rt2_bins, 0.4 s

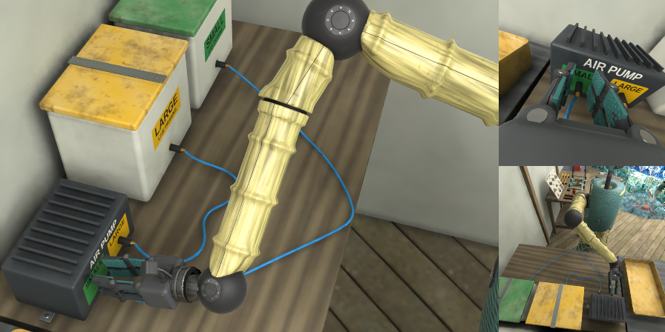R 825 225 885, 95 12 -30, 13 -99 0, 31. Base. Camera 302 726 1933, 29 -61 -74, -90 -43 0

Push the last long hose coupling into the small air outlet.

0 88 123 165 124 160 128 117 128 128 128
